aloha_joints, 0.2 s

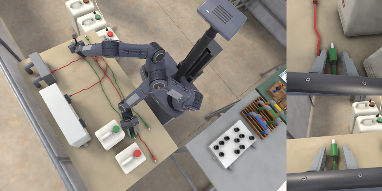R joints 6 60 -55 83 121 -21 118, 446 -670 16, -1 -80 -60, -100 1 0, 34. L joints -51 69 -33 97 139 -56 139, 462 145 16, 17 75 -64, 97 -23 -1, 32. Torso joints 523. Base. Camera 650 204 1238, -31 -19 -93, -80 58 15
[-0.898, 1.202, -0.570, 1.701, 2.434, -0.982, 2.430, 0.29, 0.108, 1.050, -0.956, 1.445, 2.117, -0.361, 2.063, 0.31, 0.523, 0.000, 0.000, 0.000]

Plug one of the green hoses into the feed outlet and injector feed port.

[-0.900, 1.202, -0.572, 1.705, 2.432, -0.975, 2.437, 0.00, 0.110, 1.048, -0.953, 1.442, 2.118, -0.363, 2.059, 0.00, 0.523, 0.000, 0.000, 0.000]
